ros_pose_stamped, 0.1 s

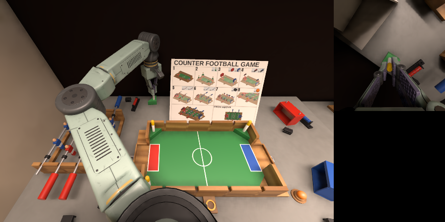R 828 72 91, 0 0 -100, -62 78 0, 10. Base. Head 0 46. Camera 236 0 548, 69 0 -72, 0 -100 0
pose: {position: {x: 0.8283, y: 0.0722, z: 0.0908}, orientation: {x: 0.331, y: -0.944, z: 0.000, w: 0.000}}
gripper: {position: 0.0102}
base: {forward: 0.0000, left: 0.0000, turn_left: 0.000}
head: {pan: -0.001, tilt: 0.804}

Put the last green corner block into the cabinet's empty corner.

pose: {position: {x: 0.8278, y: 0.0723, z: 0.0979}, orientation: {x: 0.331, y: -0.944, z: 0.000, w: 0.001}}
gripper: {position: 0.0000}
head: {pan: 0.000, tilt: 0.802}
